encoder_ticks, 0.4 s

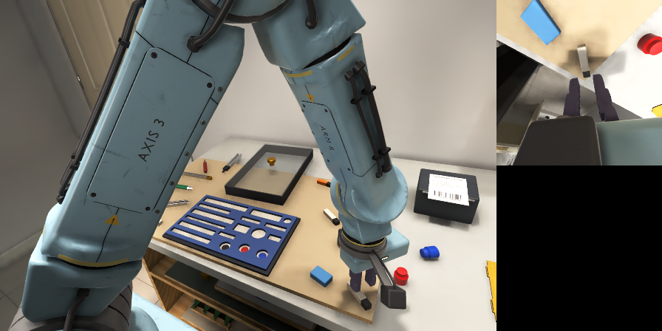R joints 41 31 2 127 -11 26 -91, 367 -255 66, -1 0 -100, 76 -65 0, 20. Torso joints 502. Base. Camera 16 -303 499, 72 50 -48, 51 -85 -12
2519,2397,2075,3490,1922,2349,1010,20,502,0,0,2048

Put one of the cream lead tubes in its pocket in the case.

2509,2416,2072,3488,1926,2329,1025,20,502,0,0,2048
